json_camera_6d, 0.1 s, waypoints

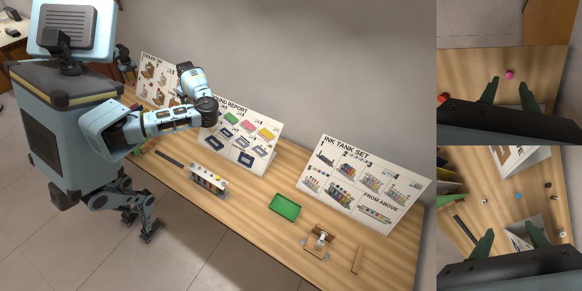R -155 -225 1261, 0 64 77, 71 -54 45, 66. L -617 -479 1659, 1 63 77, 76 -50 40, 43. Base. Camera 1037, -1 -63 -77
{"right": {"position": [-0.155, -0.225, 1.261], "rotation": [-0.702, -0.546, 0.457, 0.712, -0.542, 0.446], "gripper": 0.066}, "left": {"position": [-0.617, -0.479, 1.659], "rotation": [-0.644, -0.589, 0.488, 0.765, -0.503, 0.402], "gripper": 0.043}, "base": [0.000, 0.000, 0.000]}

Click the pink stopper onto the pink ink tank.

{"right": {"position": [-0.154, -0.225, 1.261], "rotation": [-0.702, -0.546, 0.457, 0.712, -0.542, 0.446], "gripper": 0.066}, "left": {"position": [-0.618, -0.472, 1.670], "rotation": [-0.632, -0.596, 0.496, 0.775, -0.494, 0.394], "gripper": 0.040}, "base": [0.000, 0.000, 0.000]}
